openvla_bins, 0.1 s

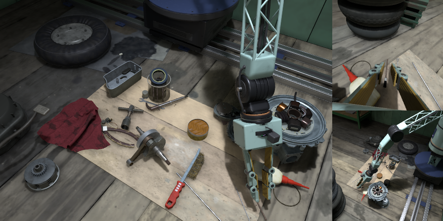R 300 258 862, 13 97 21, -98 16 -15, 27. Camera 880, 1 -67 -74

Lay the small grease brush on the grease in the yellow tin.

129 131 129 128 128 128 38
